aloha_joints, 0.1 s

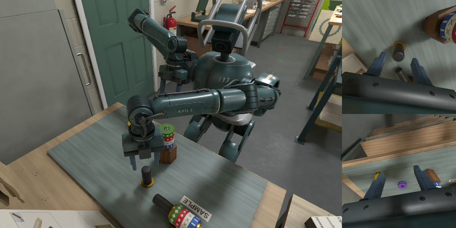R joints 148 33 -105 125 -55 77 -103, 313 -83 1014, 26 3 -97, -11 99 0, 66. L joints 116 3 -120 41 128 -92 87, 595 77 966, 1 -1 -100, -82 58 -1, 58. Torso joints 244. Base. Camera 820 386 1456, -59 -53 -62, -67 74 0
[2.030, 0.046, -2.096, 0.720, 2.241, -1.608, 1.523, 0.53, 2.586, 0.572, -1.841, 2.173, -0.952, 1.351, -1.796, 0.60, 0.244, 0.000, 0.000, 0.000]

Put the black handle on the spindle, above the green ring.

[1.997, 0.069, -2.096, 0.772, 2.216, -1.554, 1.542, 0.42, 2.585, 0.572, -1.841, 2.173, -0.952, 1.351, -1.796, 0.60, 0.244, 0.000, 0.000, 0.000]
